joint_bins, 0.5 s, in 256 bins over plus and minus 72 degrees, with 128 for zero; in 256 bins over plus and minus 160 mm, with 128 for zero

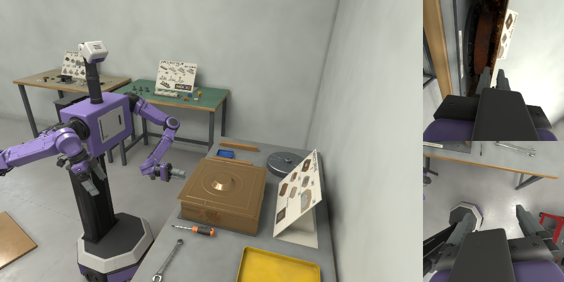R joints 98 109 106 129 -42 -106 31, 376 -408 273, 34 16 -93, 42 -91 0, 94. L joints 63 17 71 100 -70 119 -21, 539 8 87, 100 8 0, 0 0 100, 18. Torso joints 741. Base. Camera 1075 -1068 941, -29 83 -47, 94 35 3

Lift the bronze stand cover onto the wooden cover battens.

128 128 128 128 128 128 128 255 130 126 132 113 141 108 141 48 128 128 128 128
